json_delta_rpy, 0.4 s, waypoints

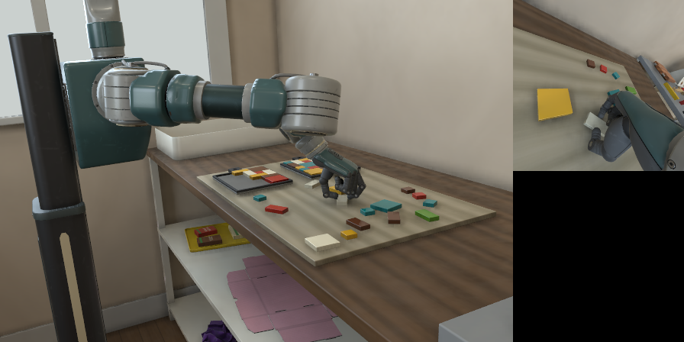R 536 -155 16, 0 0 -100, 77 -63 0, 10, tips 18 29 107, 18 64 108, 7 44 66, -10 40 58, -21 40 53. Base. Camera -97 -1101 400, 38 89 -25, 91 -41 -7

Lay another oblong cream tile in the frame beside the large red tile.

{"arm": {"position": {"x": -7.9, "y": 21.2, "z": 23.7}, "rotation": {"roll": 0.2, "pitch": -0.2, "yaw": 0.1}, "grip": 0.00, "thumb": {"thumb_x": 0.3, "thumb_y": 6.7, "thumb_z": -3.4}, "index": {"index_x": 1.1, "index_y": -8.8, "index_z": -3.8}, "middle": {"middle_x": 0.0, "middle_y": 1.0, "middle_z": -3.6}, "ring": {"ring_x": -0.1, "ring_y": 0.9, "ring_z": -1.6}, "little": {"little_x": 0.0, "little_y": 1.0, "little_z": -2.0}}, "base": {"forward": -0.2, "left": -0.6, "turn_left": 0.0}}
